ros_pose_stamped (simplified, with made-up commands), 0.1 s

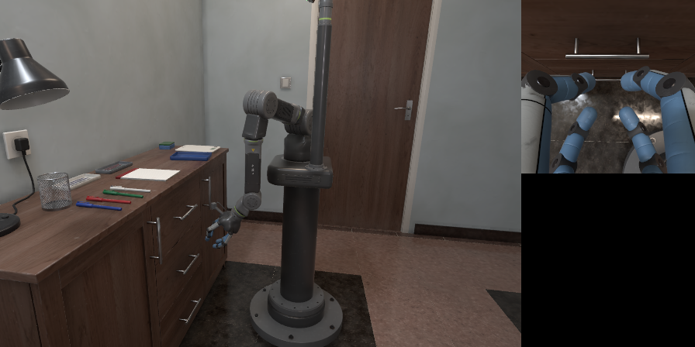R 341 292 544, 64 3 -76, -53 -70 -48, 41, tips 0 -29 146, 29 0 147, 0 29 147, -29 0 147. Camera -62 1479 1164, 17 -95 -26, -98 -18 2
pose: {position: {x: 0.3407, y: 0.2925, z: 0.5444}, orientation: {x: -0.868, y: 0.359, z: -0.310, w: 0.147}}
gripper: {position: 0.0413}
thumb: {thumb_x: 0.0000, thumb_y: -0.0286, thumb_z: 0.1464}
index: {index_x: 0.0286, index_y: 0.0000, index_z: 0.1467}
middle: {middle_x: 0.0000, middle_y: 0.0287, middle_z: 0.1467}
ring: {ring_x: -0.0287, ring_y: 0.0000, ring_z: 0.1467}

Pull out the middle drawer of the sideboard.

pose: {position: {x: 0.3519, y: 0.2934, z: 0.5304}, orientation: {x: -0.868, y: 0.359, z: -0.310, w: 0.147}}
gripper: {position: 0.0419}
thumb: {thumb_x: 0.0000, thumb_y: -0.0285, thumb_z: 0.1464}
index: {index_x: 0.0286, index_y: 0.0000, index_z: 0.1463}
middle: {middle_x: 0.0000, middle_y: 0.0286, middle_z: 0.1463}
ring: {ring_x: -0.0286, ring_y: 0.0000, ring_z: 0.1463}
